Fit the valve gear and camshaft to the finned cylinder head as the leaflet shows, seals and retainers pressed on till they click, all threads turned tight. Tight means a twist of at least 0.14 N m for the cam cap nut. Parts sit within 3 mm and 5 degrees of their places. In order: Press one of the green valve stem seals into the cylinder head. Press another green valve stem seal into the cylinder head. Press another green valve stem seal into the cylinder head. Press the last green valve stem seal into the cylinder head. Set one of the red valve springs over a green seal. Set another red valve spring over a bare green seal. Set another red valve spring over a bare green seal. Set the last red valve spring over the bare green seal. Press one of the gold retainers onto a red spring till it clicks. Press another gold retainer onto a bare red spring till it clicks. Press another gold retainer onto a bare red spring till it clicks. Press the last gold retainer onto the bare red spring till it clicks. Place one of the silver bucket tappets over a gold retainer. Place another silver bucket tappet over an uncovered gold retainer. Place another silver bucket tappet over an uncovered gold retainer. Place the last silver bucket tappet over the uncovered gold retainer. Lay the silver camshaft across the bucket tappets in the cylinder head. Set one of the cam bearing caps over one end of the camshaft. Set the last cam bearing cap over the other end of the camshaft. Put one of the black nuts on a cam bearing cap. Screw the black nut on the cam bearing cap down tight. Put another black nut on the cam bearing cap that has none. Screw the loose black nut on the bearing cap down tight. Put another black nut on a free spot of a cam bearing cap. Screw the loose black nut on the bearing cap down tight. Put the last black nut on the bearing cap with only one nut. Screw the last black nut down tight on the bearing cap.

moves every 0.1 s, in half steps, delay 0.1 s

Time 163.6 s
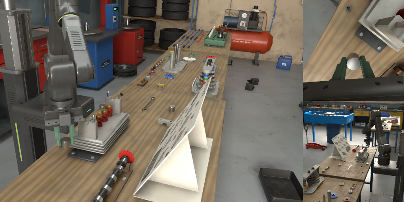C523 R440619443500600500593500537031e424497509

R524404551502534500500
R528408555502536500500
R532416561500538500500
R536436573500544500500
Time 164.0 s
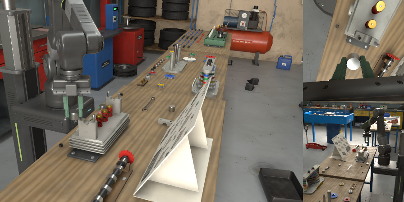C523 R446600455500600500599500511031e418490527

R540464581502550500500
R538512577502548498500
R532552563500542498500
R519570541500528498500
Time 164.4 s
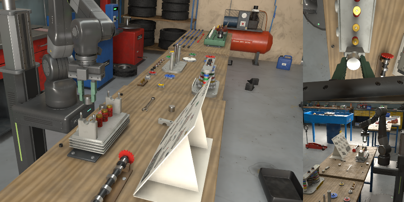C523 R453600470500600500597500477031e417488536

R511568522
R504558508
R500544502500500500500
R498522502
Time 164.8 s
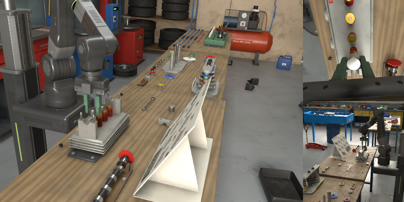C523 R455613473500600500596500472031e423490531

R500506502
hold
hold
R498508500
R498520500
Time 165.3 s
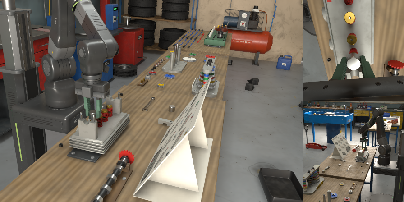C523 R455614473501600500596500472031e423490530

R498526500
R500522500
R500512502
hold
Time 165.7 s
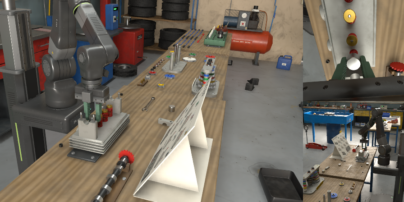C523 R455618473501600500596499472031e425491527

hold
R498498502
R498492502
R500492502
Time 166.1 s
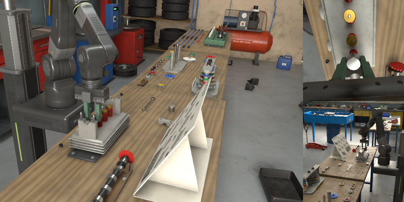C523 R455618473501600500596499472031e425491528

hold
hold
hold
R500500500
R500502500
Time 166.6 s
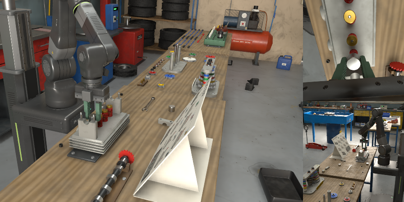C523 R455617473500600500596500472031e425491528

R500506502
R500510502
R500508502
hold
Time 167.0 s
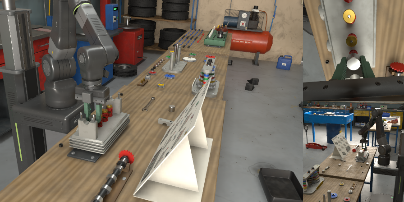C523 R455619473500600500596500472031e426491527

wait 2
R500506502
R500512502
R498510502
hold
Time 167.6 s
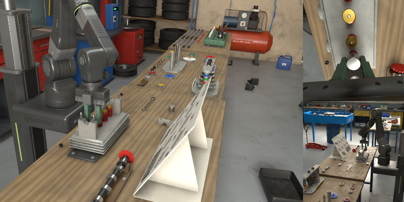C523 R455621473500600500596500472031e427492526

hold
hold
R500500500500502500512
hold
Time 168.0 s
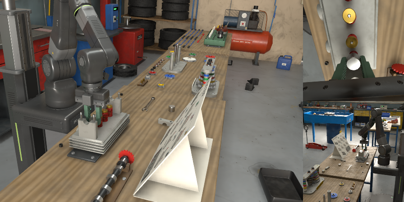C523 R455621473500600500596500472031e427492526

R500500502500500500500
hold
hold
hold
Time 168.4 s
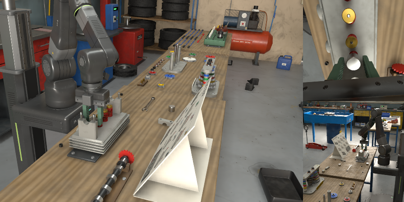C523 R455621473500600500596500471043e427492526

hold
hold
R500480500
R504460504500500500510
R521448525
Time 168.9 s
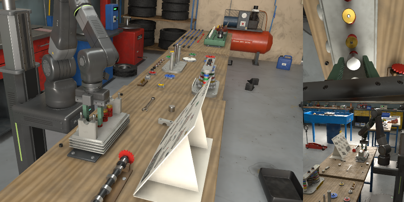C523 R455620473500600501596500471043e426491526

R541448547
R558454564
R566462574
R570468578
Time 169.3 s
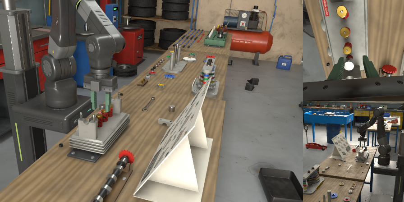C523 R463610481500600500596500472043e422488536

R572472578
R574480578
R574490580
R574500580
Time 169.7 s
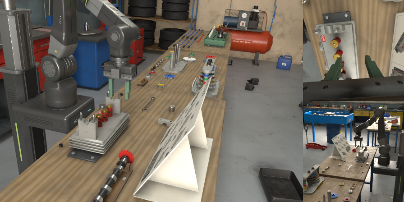C523 R478604497500600500596500472053e422487543

R574508580
R572516580
R572522580
R572528578
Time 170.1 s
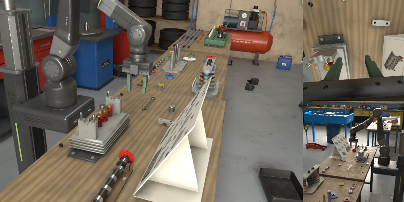C523 R494605514500600500596500472053e429489546

R572534576
R570536574
R570538574
R568538576
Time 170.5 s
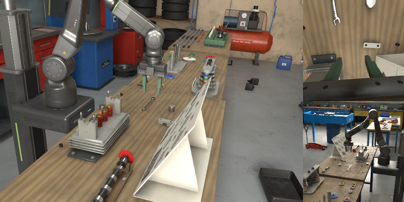C523 R509611530500600500596500471053e441493551

R568538576500500500500
R568536574
R568536572
R560538564
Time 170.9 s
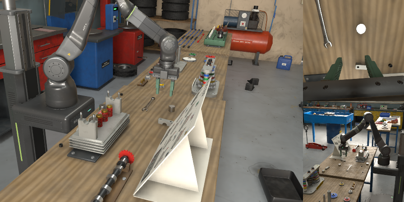C523 R526620548499600500596501471053e459502559

R547542551
R525542529
R506536510
R498522500
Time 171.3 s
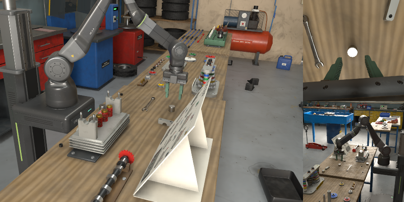C523 R535629557499600500596500471053e467508563

hold
R498498498
hold
hold
hold
